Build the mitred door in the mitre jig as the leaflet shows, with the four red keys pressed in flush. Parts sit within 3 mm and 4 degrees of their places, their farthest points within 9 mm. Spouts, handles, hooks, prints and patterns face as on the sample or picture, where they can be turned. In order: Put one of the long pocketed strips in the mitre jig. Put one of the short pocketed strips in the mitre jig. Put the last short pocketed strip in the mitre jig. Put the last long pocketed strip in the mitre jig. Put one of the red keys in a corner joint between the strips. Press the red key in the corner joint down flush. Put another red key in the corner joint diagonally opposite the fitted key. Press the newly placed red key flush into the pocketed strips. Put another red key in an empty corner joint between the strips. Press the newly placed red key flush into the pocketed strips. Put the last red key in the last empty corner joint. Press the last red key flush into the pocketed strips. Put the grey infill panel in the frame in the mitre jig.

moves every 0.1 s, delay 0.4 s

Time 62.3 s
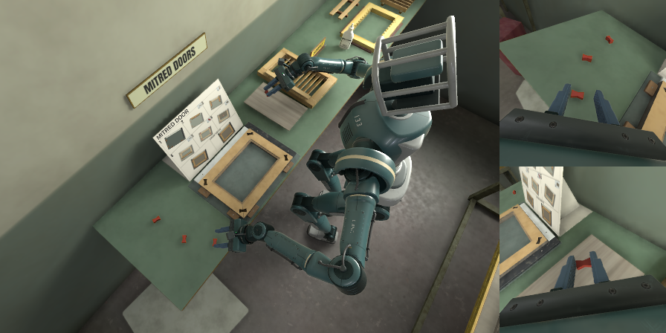C564 R523761475425561474467500594027e634751505 L471769303421561502504502600044e568698266

hold
L499501499
L493505497500499500500
Re500500500 L488509495500498500500e492510503
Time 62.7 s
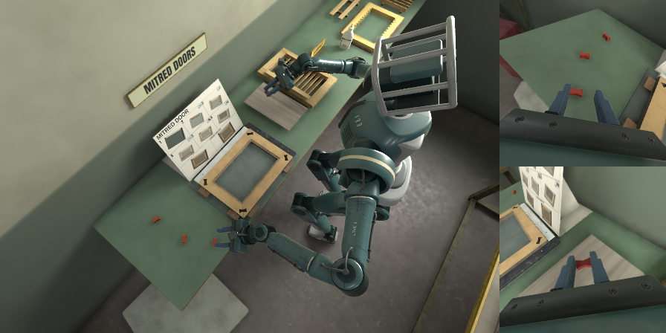C564 R523761475425561474467500594027e634751505 L472770303420560504506501600044e569700265

Re500500500 L487511494e493514502
Re500500500 L489510495499498500500e495515502
Re500500500 L494510495e499515501
L497509497e503516501
L499507499e503512500
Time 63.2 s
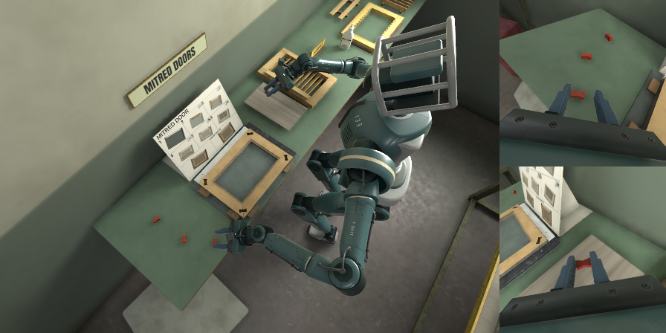C564 R523761475425561474467500594027e634751505 L469773302420561503504501600044e567704266

L500503501
hold
L501500500500500501460
L500500500500500501460
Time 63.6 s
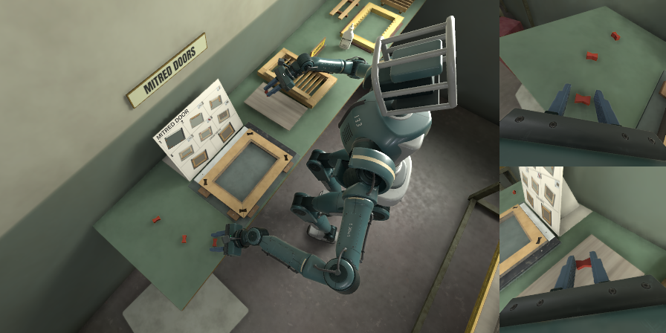C564 R523761475425561474467500594027e634751505 L467778300421561501503501600044e567710266

L500500500500500500460
hold
hold
hold
